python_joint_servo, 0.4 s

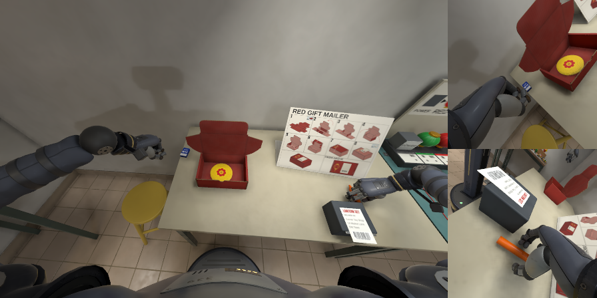R joints 40 67 -64 39 127 -85 -130, 378 -589 795, 0 0 -100, 6 100 0, 43, tips 15 18 124, 24 76 125, 7 76 125, -10 40 66, -21 39 59. L joints 46 71 -53 126 59 -60 30, 471 253 977, 0 0 -100, -92 40 0, 0, tips 34 -65 102, 21 -42 64, 5 -40 64, -10 -37 59, -22 -37 55. Torso joints 735. Base. Head 0 50. Camera 127 0 1442, 64 0 -77, 0 -100 0
right.servo_j([0.696, 1.171, -1.120, 0.674, 2.222, -1.485, -2.266])
right.gripper.move(0.043)
right.move_thumb(0.015, 0.018, 0.124)
right.move_index(0.024, 0.076, 0.125)
right.move_middle(0.007, 0.076, 0.125)
right.move_ring(-0.010, 0.040, 0.066)
right.move_little(-0.021, 0.039, 0.059)
left.servo_j([0.796, 1.246, -0.920, 2.195, 1.023, -1.048, 0.527])
left.gripper.move(0.000)
left.move_thumb(0.034, -0.065, 0.102)
left.move_index(0.021, -0.042, 0.064)
left.move_middle(0.005, -0.040, 0.064)
left.move_ring(-0.010, -0.037, 0.059)
left.move_little(-0.022, -0.037, 0.055)
torso.move(0.735)
base.move(0.000, 0.000, 0.000)
head.move(0.002, 0.874)

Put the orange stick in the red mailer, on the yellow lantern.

right.servo_j([0.696, 1.175, -1.120, 0.679, 2.221, -1.482, -2.263])
right.gripper.move(0.021)
right.move_thumb(0.015, 0.030, 0.124)
right.move_index(0.024, 0.064, 0.125)
right.move_middle(0.007, 0.064, 0.125)
right.move_little(-0.021, 0.039, 0.060)
left.move_thumb(0.033, -0.065, 0.101)
left.move_little(-0.021, -0.038, 0.055)
head.move(0.003, 0.872)
